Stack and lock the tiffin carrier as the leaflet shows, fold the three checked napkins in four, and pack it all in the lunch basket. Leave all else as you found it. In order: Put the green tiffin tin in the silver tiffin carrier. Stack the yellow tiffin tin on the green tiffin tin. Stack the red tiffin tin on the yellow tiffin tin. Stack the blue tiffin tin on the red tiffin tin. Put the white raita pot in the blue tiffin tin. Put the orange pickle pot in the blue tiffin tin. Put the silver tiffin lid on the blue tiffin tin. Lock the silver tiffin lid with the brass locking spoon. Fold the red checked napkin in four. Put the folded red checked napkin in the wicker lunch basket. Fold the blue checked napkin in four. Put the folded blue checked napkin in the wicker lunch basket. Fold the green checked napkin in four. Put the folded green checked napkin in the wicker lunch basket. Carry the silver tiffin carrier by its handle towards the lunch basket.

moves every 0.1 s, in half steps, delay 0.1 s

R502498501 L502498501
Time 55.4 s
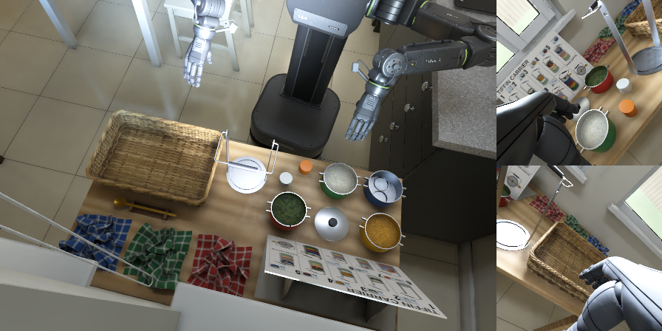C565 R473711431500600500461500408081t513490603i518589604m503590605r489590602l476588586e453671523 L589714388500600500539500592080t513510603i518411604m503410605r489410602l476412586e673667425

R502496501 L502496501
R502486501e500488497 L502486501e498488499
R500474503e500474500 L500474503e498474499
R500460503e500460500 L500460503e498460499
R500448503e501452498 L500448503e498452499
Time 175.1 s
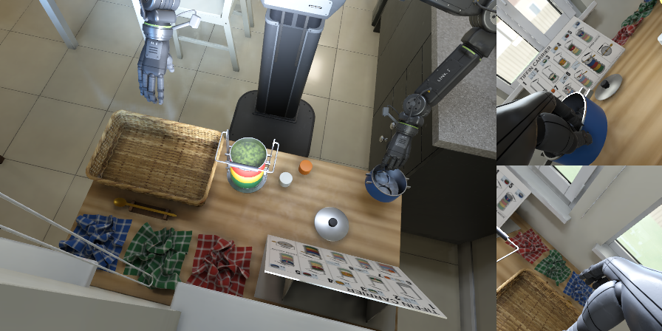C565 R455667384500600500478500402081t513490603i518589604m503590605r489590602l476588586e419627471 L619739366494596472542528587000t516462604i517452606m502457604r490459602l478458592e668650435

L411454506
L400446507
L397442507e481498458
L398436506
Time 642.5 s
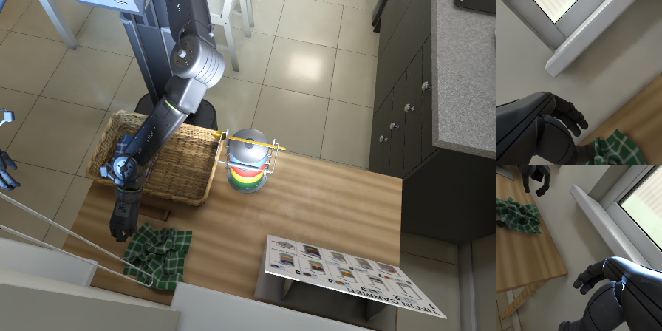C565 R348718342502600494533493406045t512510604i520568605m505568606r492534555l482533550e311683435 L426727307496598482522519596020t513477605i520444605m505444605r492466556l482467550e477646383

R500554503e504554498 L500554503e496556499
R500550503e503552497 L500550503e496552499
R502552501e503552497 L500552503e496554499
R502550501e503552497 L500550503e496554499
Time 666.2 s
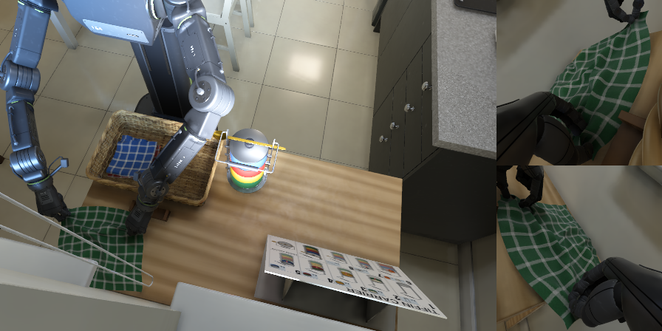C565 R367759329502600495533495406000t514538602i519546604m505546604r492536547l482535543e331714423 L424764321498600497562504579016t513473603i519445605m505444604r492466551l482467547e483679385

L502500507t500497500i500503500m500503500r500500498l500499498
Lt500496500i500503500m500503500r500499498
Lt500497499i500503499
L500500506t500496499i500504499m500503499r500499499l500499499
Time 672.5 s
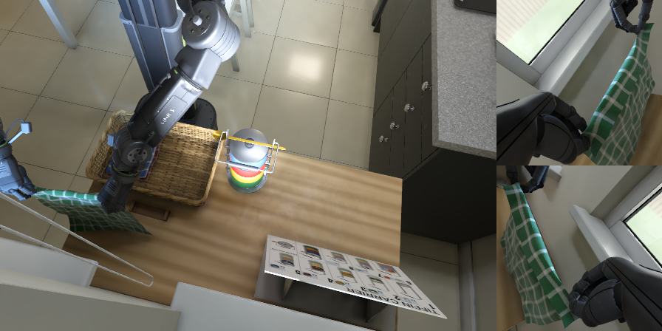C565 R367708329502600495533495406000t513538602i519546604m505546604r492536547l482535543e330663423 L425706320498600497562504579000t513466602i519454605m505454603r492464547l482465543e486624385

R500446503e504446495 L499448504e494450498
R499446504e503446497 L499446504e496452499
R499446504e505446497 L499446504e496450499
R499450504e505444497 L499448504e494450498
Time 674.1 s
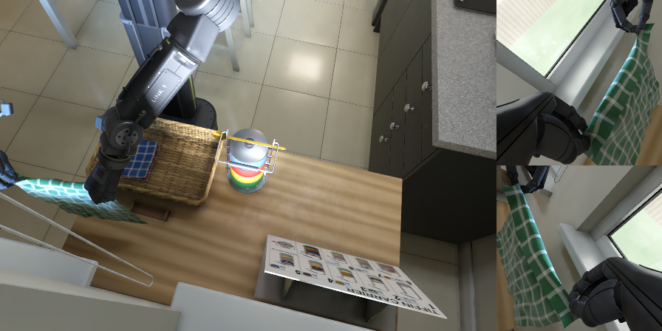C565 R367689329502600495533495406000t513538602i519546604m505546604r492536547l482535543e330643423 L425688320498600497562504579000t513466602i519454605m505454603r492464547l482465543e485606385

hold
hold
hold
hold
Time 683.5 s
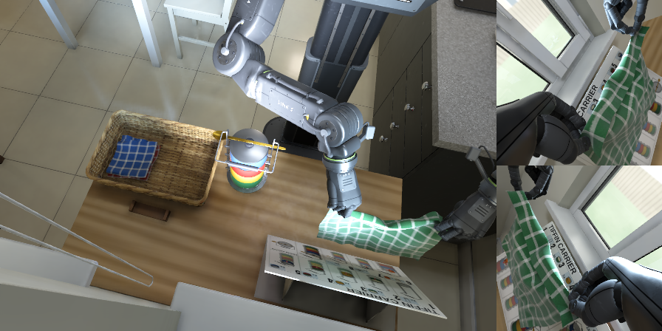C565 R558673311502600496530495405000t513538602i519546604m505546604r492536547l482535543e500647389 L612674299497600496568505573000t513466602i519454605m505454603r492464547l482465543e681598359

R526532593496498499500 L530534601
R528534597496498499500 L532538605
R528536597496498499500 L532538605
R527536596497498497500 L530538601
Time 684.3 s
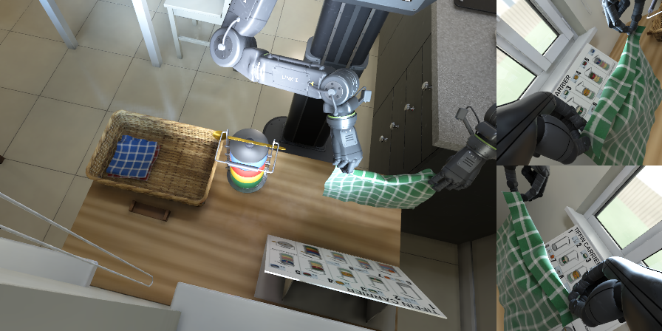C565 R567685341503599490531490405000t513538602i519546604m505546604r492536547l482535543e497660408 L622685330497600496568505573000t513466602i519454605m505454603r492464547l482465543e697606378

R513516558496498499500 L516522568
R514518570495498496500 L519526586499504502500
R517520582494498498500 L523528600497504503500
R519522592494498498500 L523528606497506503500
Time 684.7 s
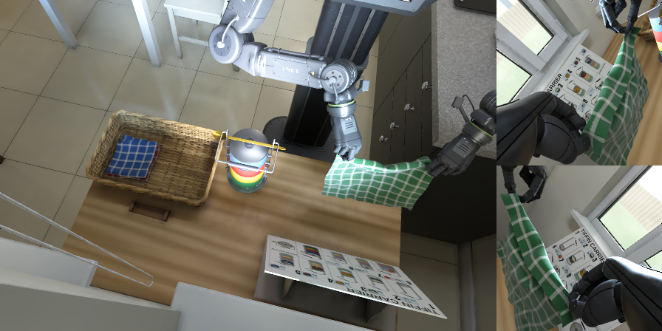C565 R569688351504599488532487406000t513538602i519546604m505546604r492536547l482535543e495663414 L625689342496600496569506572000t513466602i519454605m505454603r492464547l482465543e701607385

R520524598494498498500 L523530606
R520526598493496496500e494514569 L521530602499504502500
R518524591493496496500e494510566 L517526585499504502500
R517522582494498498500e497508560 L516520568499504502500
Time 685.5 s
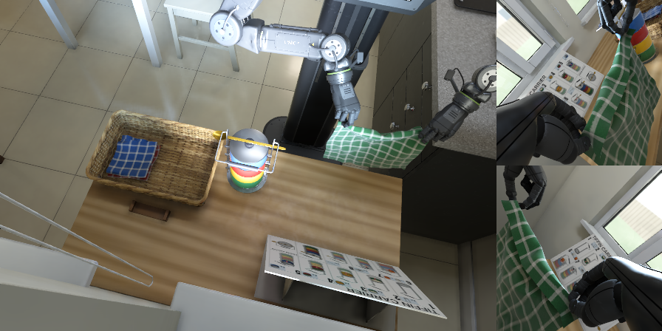C565 R576696380507598480534479408000t513538602i519546604m505546604r492536547l482535543e494667436 L632699370493600493572509569000t513466602i519454605m505454603r492464547l482465543e706606397

R513538566496500499500 L510530550499504502500
R511542562496498499500 L508532549
R508552543 L506544534500504500500
R503558521498500499500e500500516 L503556518
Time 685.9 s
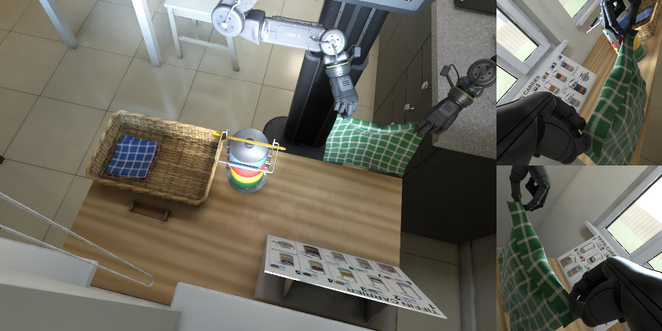C565 R578703390508597478534476409000t513538602i519546604m505546604r492536547l482535543e495668446 L634705378492599493573511567000t513466602i519454605m505454603r492464547l482465543e705608397

R500564506e502500504 L500566506
R499562502e504502501 L499566502
R499544502 L497546500
hold
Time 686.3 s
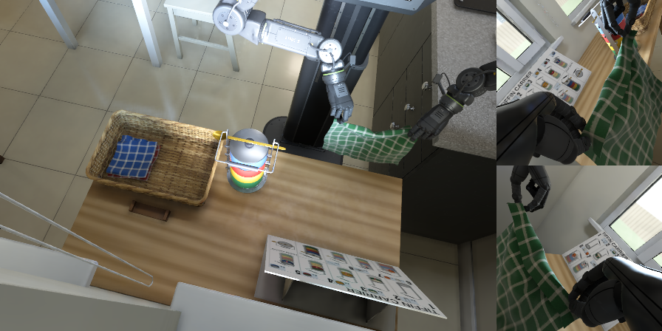C565 R578714391508597477534476409000t513538602i519546604m505546604r492536547l482535543e495668448 L634716379492599493574510567000t513466602i519454605m505454603r492464547l482465543e702615391

L499506502
hold
hold
hold
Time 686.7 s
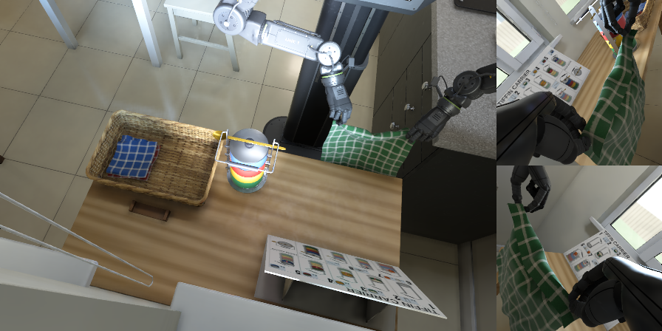C565 R578715392508597477534476409000t513538602i519546604m505546604r492536547l482535543e496668448 L634717379492599493574510567000t513466602i519454605m505454603r492464547l482465543e701618390

hold
R498500499
R497500497 L498500499
hold
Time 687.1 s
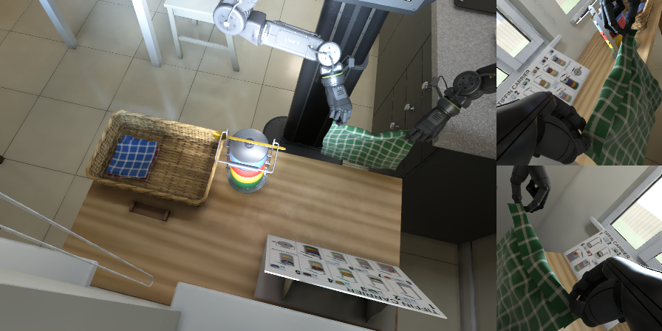C565 R578715391508597477534476409000t513538602i519546604m505546604r492536547l482535543e496668448 L634717379492599493574510567000t513466602i519454605m505454603r492464547l482465543e701618390

hold
hold
hold
hold
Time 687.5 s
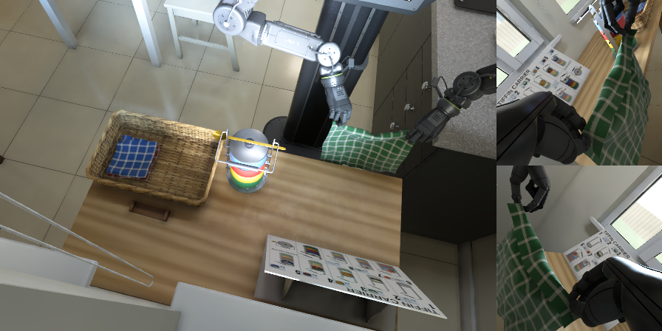C565 R578715391508597477534476409000t513538602i519546604m505546604r492536547l482535543e496668448 L634718379492599493574510567000t513466602i519454605m505454603r492464547l482465543e701618390

hold
hold
hold
hold
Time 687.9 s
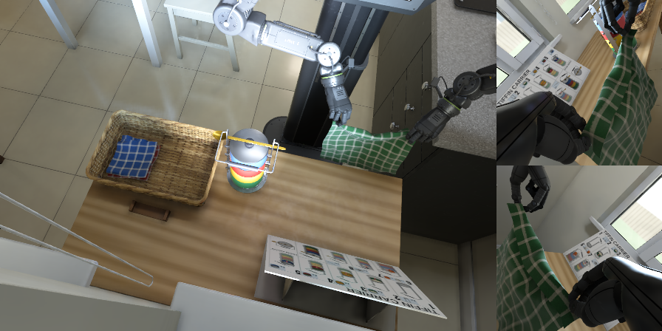C565 R578715391508597477534476409000t513538602i519546604m505546604r492536547l482535543e496668448 L634718379492599493574510567000t513466602i519454605m505454603r492464547l482465543e701618390

hold
hold
hold
hold
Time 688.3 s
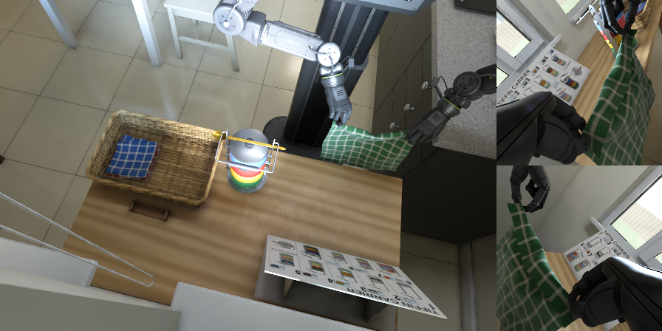C565 R578715391508597477534476409000t513538602i519546604m505546604r492536547l482535543e496668448 L634718379492599493574510567000t513466602i519454605m505454603r492464547l482465543e701618390

hold
hold
hold
hold
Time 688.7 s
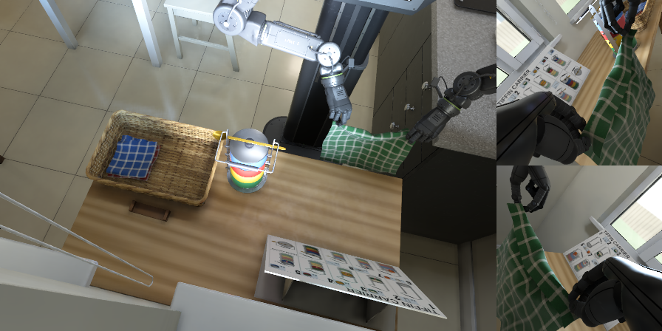C565 R578715391508597477534476409000t513538602i519546604m505546604r492536547l482535543e496668448 L634718379492599493574510567000t513466602i519454605m505454603r492464547l482465543e701618390

hold
hold
hold
hold
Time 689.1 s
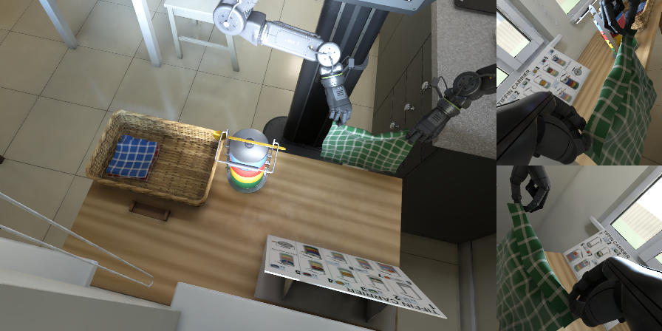C565 R578715391508597477534476409000t513538602i519546604m505546604r492536547l482535543e496668448 L634718379492599493574510567000t513466602i519454605m505454603r492464547l482465543e701618390

hold
hold
R496504492 L496502492500498500500
R494510479503502500500 L494508482
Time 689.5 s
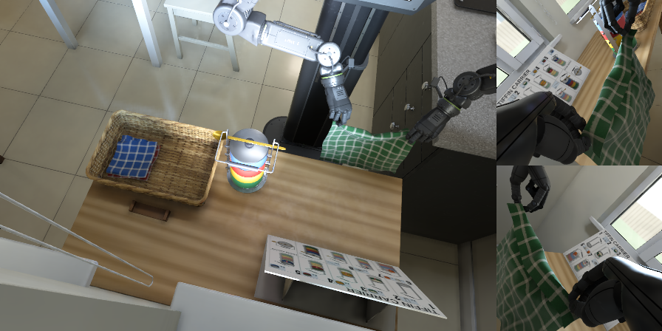C565 R578715391508597477534476409000t513538602i519546604m505546604r492536547l482535543e496668448 L634718378492599493574510567000t513466602i519454605m505454603r492464547l482465543e701618390

R491520464504504501500 L490516468500498500500
R487526453506506502500 L489524457501496498500
R487528444506506502500 L487526450
R485528443507506501500 L486526449501496498500
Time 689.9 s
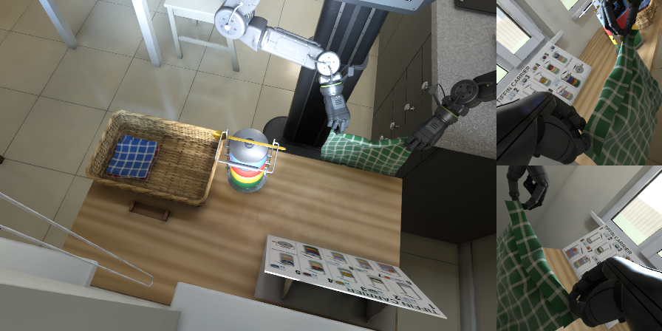C565 R577719385507598480532479408000t513538602i519546604m505546604r492536547l482535543e497669445 L633721373493600494573510568000t513466602i519454605m505454603r492464547l482465543e699620387

R486524452506504502500 L486522457
R490518463504504501500e504502467 L490516468500496497500
R492514469 L492512472
R490512468503504500500 L492510472
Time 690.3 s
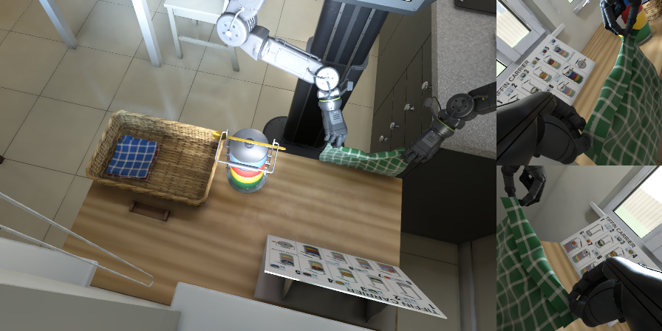C565 R575723375505598483529482406000t513538602i519546604m505546604r492536547l482535543e499670438 L631725364494600494571509570000t513466602i519454605m505454603r492464547l482465543e695624383

R490514460504504501500 L488512461501498498500
R486516449504506501500 L487514450
R485520440504506501500 L485516443501496498500
R483522436504506501500 L485518440501496498500
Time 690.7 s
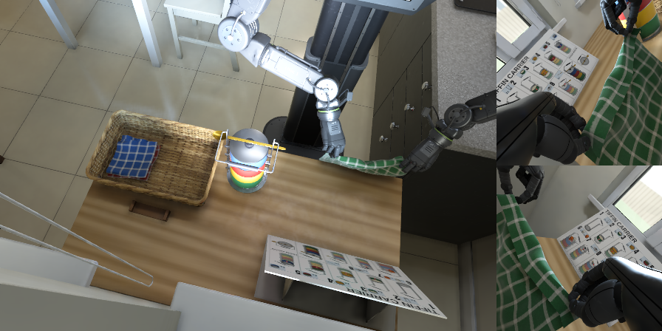C565 R573726368504599485527485405000t513538602i519546604m505546604r492536547l482535543e500670434 L629727358494600495571508570000t513466602i519454605m505454603r492464547l482465543e693625380

R485520437506508502500 L484518442501496498500
R482520438506508502500 L484518442503496497500
R483520439504508501500e517494452 L484516442
R483520439504506501500e517492452 L484516442500496497500
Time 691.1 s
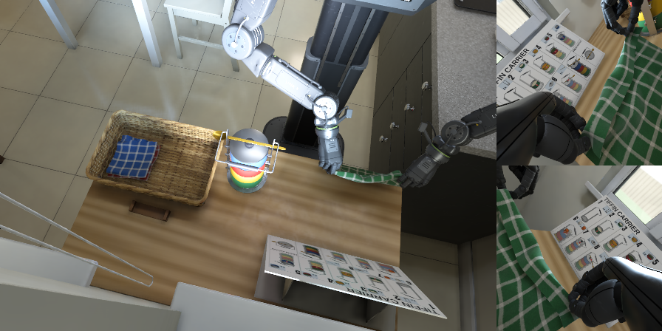C565 R571730357503599489523488403000t513538602i519546604m505546604r492536547l482535543e503670427 L627731347495600496569506572000t513466602i519454605m505454603r492464547l482465543e689628375

R487516447504506501500e516494459 L486514452
R488512458 L490510463500498497500
R492508469503504500500 L492506472501498498500
R492504475 L492504478
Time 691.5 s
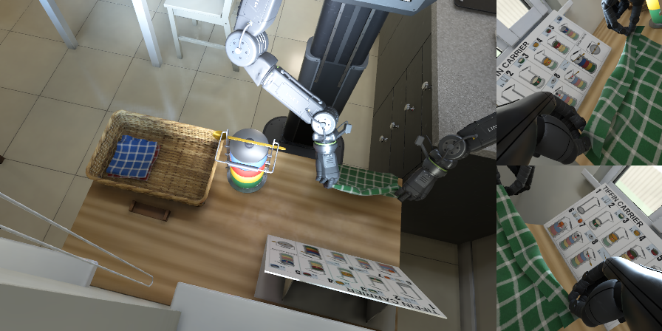C565 R569733348502600491520491402000t513538602i519546604m505546604r492536547l482535543e506669420 L625734338497600497568505573000t513466602i519454605m505454603r492464547l482465543e684630371

R492506475502504501500 L494506474
R492508469502504501500 L492508467
R490510463503506500500 L490508463e476508482
R490510460503506500500 L490508460e473506480
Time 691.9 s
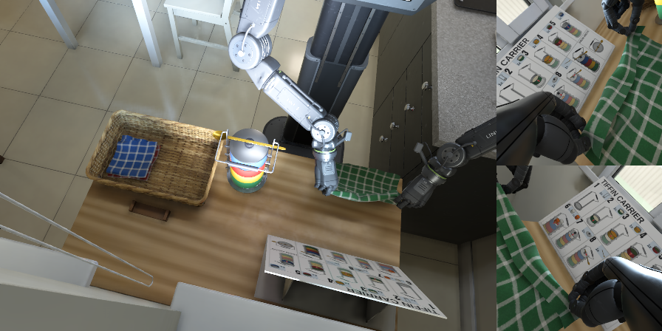C565 R567735343501600493518493402000t513538602i519546604m505546604r492536547l482535543e508668416 L624735333497600497568504574000t513466602i519454605m505454603r492464547l482465543e681631369

R490510460503506500500 L488508461
R488508461504506501500 L490508463
R490506468 L490506468
R492504475502504501500 L494504476
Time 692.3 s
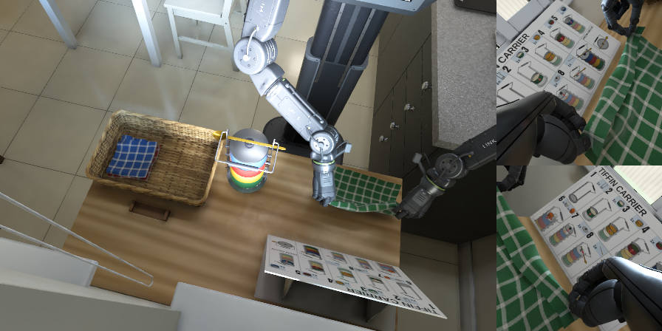C565 R566737335501600495514495401000t513538602i519546604m505546604r492536547l482535543e511667411 L622737326497600497568504574000t513466602i519454605m505454603r492464547l482465543e677633366

R496502486 L495500488
L497498495
hold
L499498502
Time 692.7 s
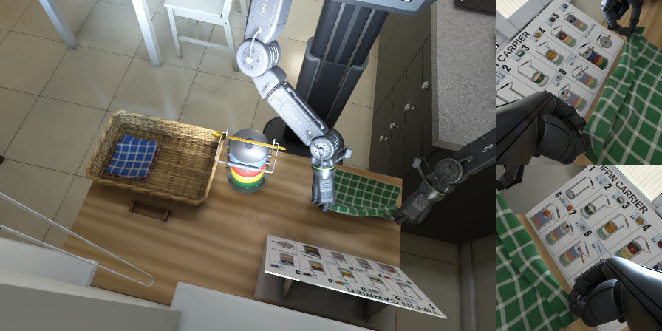C565 R565737333500600496513496401000t513538602i519546604m505546604r492536547l482535543e513667409 L621737323497600497568504574000t513466602i519454605m505454603r492464547l482465543e675634365

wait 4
R499498504
hold
hold
hold
R498500493500504500500 L499500502
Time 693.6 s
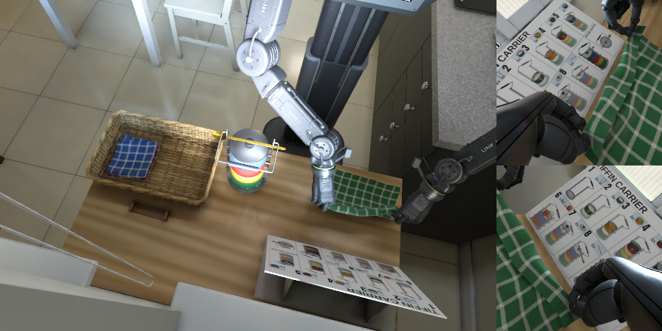C565 R565737333500600496513496401000t513538602i519546604m505546604r492536547l482535543e513667409 L621737323497600497568504574000t513466602i519454605m505454603r492464547l482465543e675634365

R500498484500506500500 L500500500
R500498479500508500500
R499500476500508500500 L500502497
R497510476500508500500 L496514489
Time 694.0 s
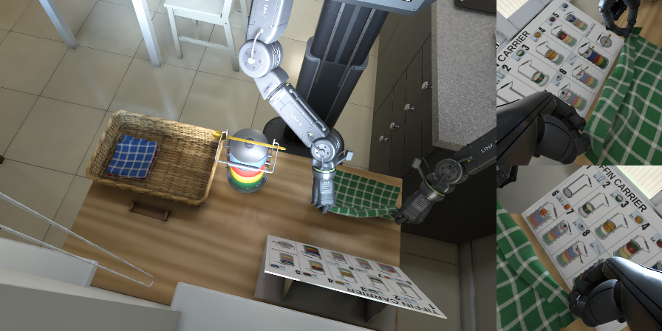C565 R565737331500600496510496401000t513538602i519546604m505546604r492536547l482535543e515666408 L621738323497600497568504574000t513466602i519454605m505454603r492464547l482465543e675634365

R498522475498508499500 L494526482
R495532475498508499500 L492536475
R497536476500508500500 L494540474
R496538481500506500500 L494544479
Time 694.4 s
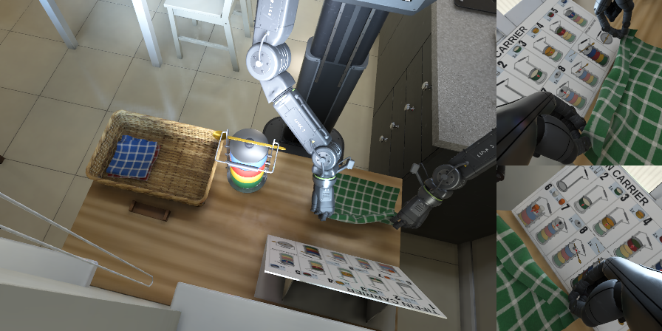C565 R565741326500600496505496400000t513538602i519546604m505546604r492536547l482535543e520666405 L621742320497600497568504573000t513466602i519454605m505454603r492464547l482465543e672638366

R498540490 L496544489
R501536514 L502538507
R506530536 L508530522
R510526550 L510522532
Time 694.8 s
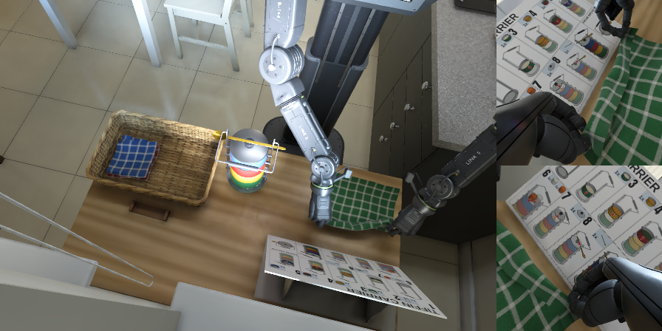C565 R565748323500600496503496400000t513538602i519546604m505546604r492536547l482535543e528665402 L620749317497600498568504573000t513466602i519454605m505454603r492464547l482465543e667648370

R511522552e497516526 L510518535
R509518545e493512520 L508514531498498499500
R510512537500496500500 L506510526
R507510538500492500500 L506506526497496497500
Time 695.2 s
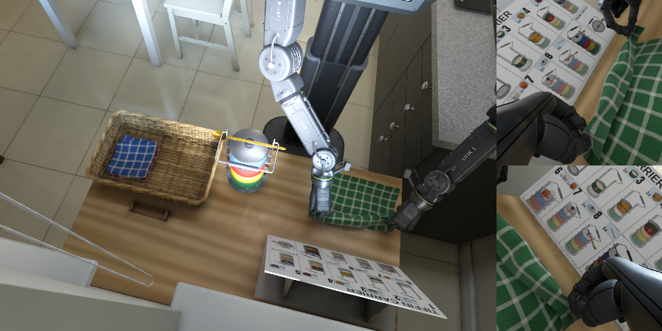C565 R567752332500600496503496400000t513538602i519546604m505546604r492536547l482535543e527667407 L622753322497600497567504574000t513466602i519454605m505454603r492464547l482465543e668651375

R511510543500490500500 L507506529498494496500
R513510550500490500500 L507506535498492496500
R513510550500490500500 L510506535498492496500
R511510546501490498500 L510506532e509498505
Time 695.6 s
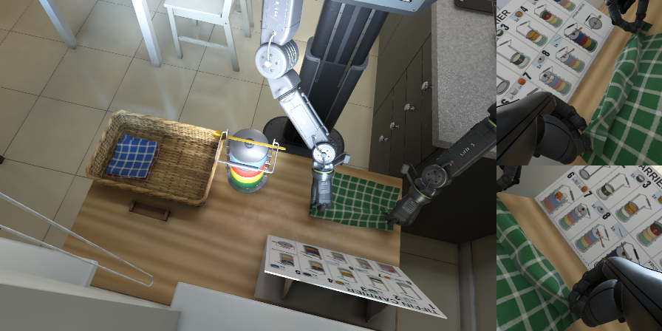C565 R569754338500600496507496400000t513538602i519546604m505546604r492536547l482535543e525670411 L624755327499600496565504576000t513466602i519454605m505454603r492464547l482465543e670651376

R509508536501492498500 L506506526498496499500
R507508529503492500500 L506504521500496497500
R506506526 L506504521500494497500
R510508532502492501500 L506506526498494496500
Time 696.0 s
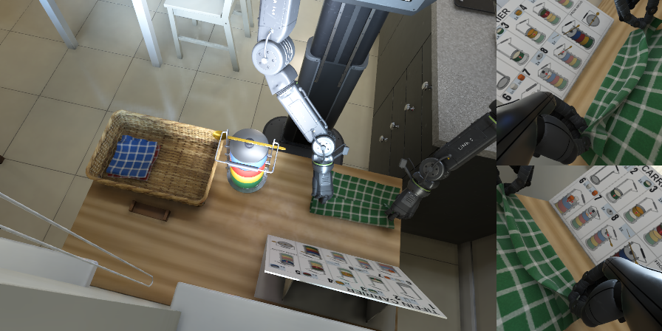C565 R571756346500600497513497401000t513538602i519546604m505546604r492536547l482535543e523671415 L625756332501600495562503578000t513466602i519454605m505454603r492464547l482465543e672651377

R512510539500490500500 L510508532498492496500
R515510544501488498500 L510510537500490494500
R514510546501488498500 L513510537498490493500
R512510539502490501500 L510508532
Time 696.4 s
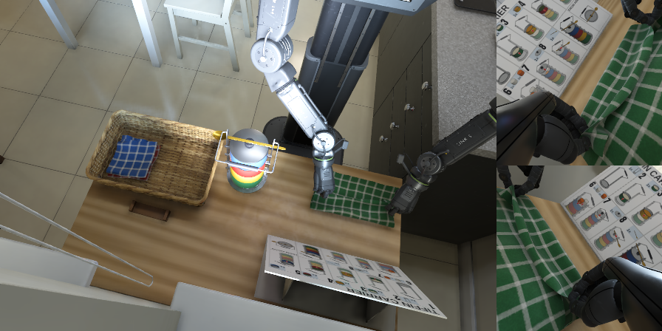C565 R573758352501600497519497402000t513538602i519546604m505546604r492536547l482535543e522672419 L627758337504600495558502581000t513466602i519454605m505454603r492464547l482465543e673651379

R508508531 L508506525498494496500
R506504518500496500500
R502502510501498498500
hold
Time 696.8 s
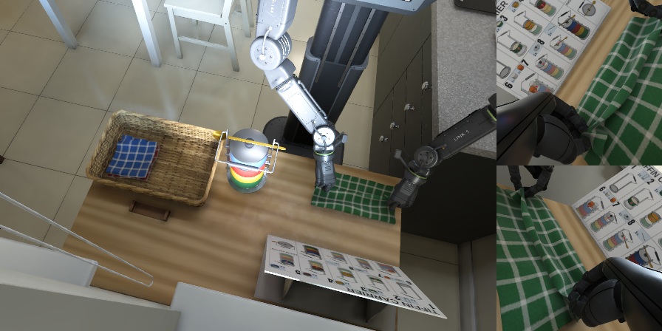C565 R574759356500600498523498403000t513538602i519546604m505546603r492536547l482535543e522673421 L629759340506600494556502583000t513466602i519454605m505454603r492464547l482465543e674652381

L497498503
hold
R499498502
R498494499502500501500 L498494499501500498500
R497490497504502501500 L498490496505500497500
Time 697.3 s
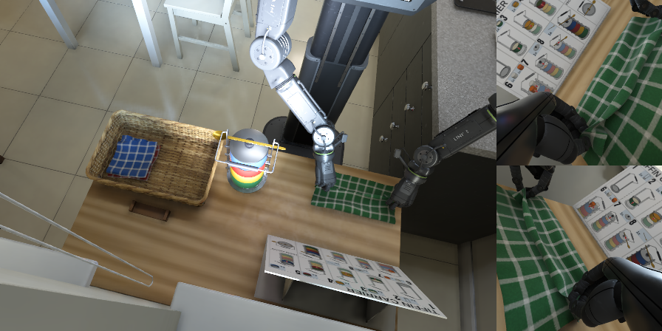C565 R575759357501600499523499403000t513538602i519546604m505546603r492536547l482535543e522673421 L629759341506600494556502583000t513466602i519454605m505454603r492464547l482465543e674652381

R495486493509502502500 L496484492507500495500
R495482490512504502500 L496480492511500493500
R496480489513504503500e490488471 L496476489512500492500
R495478490515504504500 L496476489513500490500
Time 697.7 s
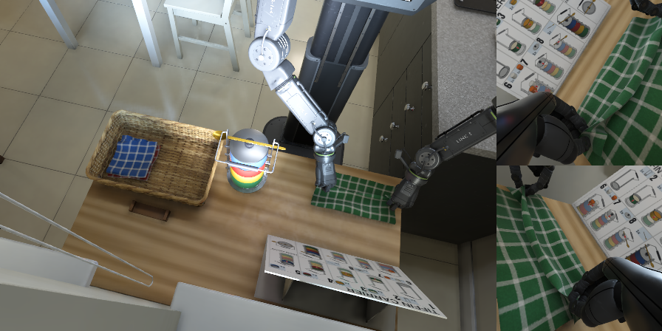C565 R574757356500600503522503402000t513538602i519546604m505546603r492536547l482535543e521672419 L628757339508600498556497583000t513466602i519454605m505454603r492464547l482465543e674649377

R496482492513502503500 L498478490512500492500
R497484495512502502500 L498482493508500494500
R498488499509502502500 L500486497507500495500
R499490502507502501500 L500488503507500495500
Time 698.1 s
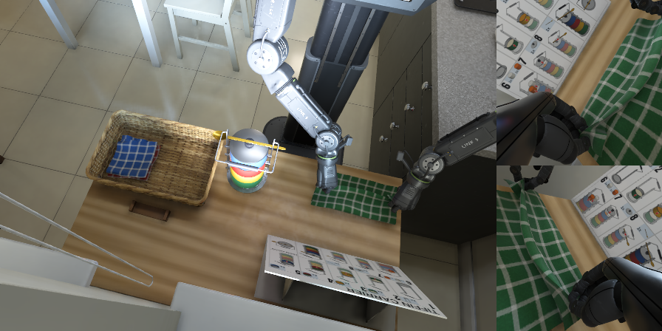C565 R574755354498599511520511403000t513538602i519546604m505546603r492536547l482535543e520670414 L628753338513599504555489583000t513466602i519454605m505454603r492464547l482465543e673644371

R499488504509502502500 L500486503510500495500
R500486506512504502500 L499484504510500495500
R499486507512504502500 L499482504512500495500
R501486508512504502500 L502482504512500495500
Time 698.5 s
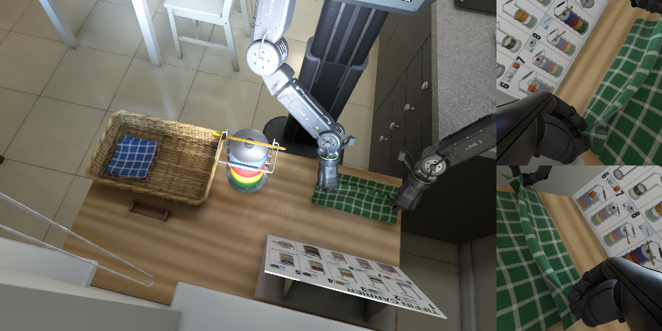C565 R574753354497599516518516403000t513538602i519546604m505546603r492536547l482535543e519670413 L629751338516598509555484582000t513466602i519454605m505454603r492464547l482465543e672641368

R501488508512502502500 L502484504511500493500
R500490506510502501500 L502488504
L500492503505500497500
R500496503
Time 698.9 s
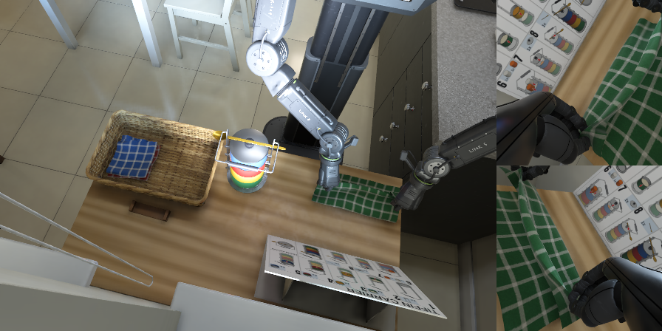C565 R574751356496597523516523404000t513538602i519546604m505546603r492536547l482535543e519669412 L629748338519597515554477581000t513466602i519454605m505454603r492464547l482465543e671637364

hold
hold
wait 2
R499500507 L501500508
R502500513 L501500514497498500500
